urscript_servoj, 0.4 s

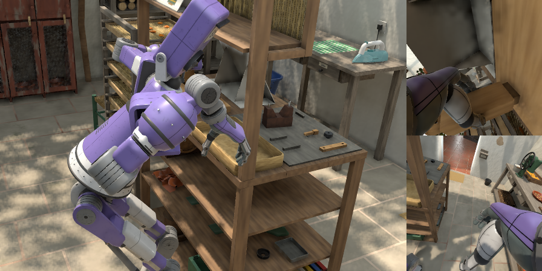R joints 126 116 -47 128 -58 98 -157, 239 -367 259, -18 18 -97, 98 5 -17, 80, tips 15 -1 124, 21 95 125, 4 94 125, -12 95 122. L joints 109 125 -96 106 9 -46 22, 219 788 126, -29 89 -35, -95 -30 0, 50, tips 16 -14 124, 24 -79 126, 7 -79 125, -10 -44 56. Torso joints 363. Base. Camera 69 -1470 864, 9 89 -44, 100 -8 5
servoj([2.1974, 2.0263, -0.8145, 2.2308, -1.0124, 1.7177, -2.7322]) # right
rq_move(42) # right
set_thumb([0.015, -0.001, 0.124]) # right
set_index([0.021, 0.095, 0.125]) # right
set_middle([0.004, 0.094, 0.125]) # right
set_ring([-0.012, 0.095, 0.122]) # right
servoj([1.9000, 2.1819, -1.6819, 1.8418, 0.1486, -0.8096, 0.3762]) # left
rq_move(123) # left
set_thumb([0.016, -0.014, 0.124]) # left
set_index([0.024, -0.079, 0.126]) # left
set_middle([0.007, -0.079, 0.125]) # left
set_ring([-0.010, -0.044, 0.056]) # left
set_torso([0.363])
set_base([0.000, 0.000, 0.0000])

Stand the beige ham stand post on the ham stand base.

servoj([2.1975, 2.0269, -0.8159, 2.2314, -1.0129, 1.7168, -2.7327]) # right
set_thumb([0.015, -0.001, 0.125]) # right
set_index([0.021, 0.095, 0.126]) # right
servoj([1.9295, 2.1780, -1.7127, 1.8385, 0.1273, -0.8124, 0.3795]) # left
rq_move(165) # left
set_thumb([0.018, -0.052, 0.113]) # left
set_index([0.022, -0.060, 0.122]) # left
set_middle([0.006, -0.060, 0.119]) # left
set_base([0.000, 0.000, 0.0001])
